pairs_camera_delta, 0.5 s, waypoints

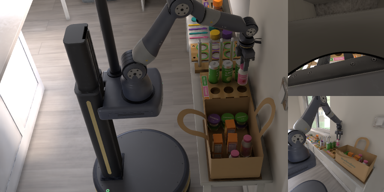R 471 -142 1862, 10 69 71, 15 70 -70, 32. Base. Camera 1468, -11 -69 -72

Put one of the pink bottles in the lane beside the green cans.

position x=+6 y=+19 z=+24 rotation rx=+0.2 ry=+0.1 rz=-0.1 grip=-4 | base forward=+0 left=+0 turn_left=+0.0
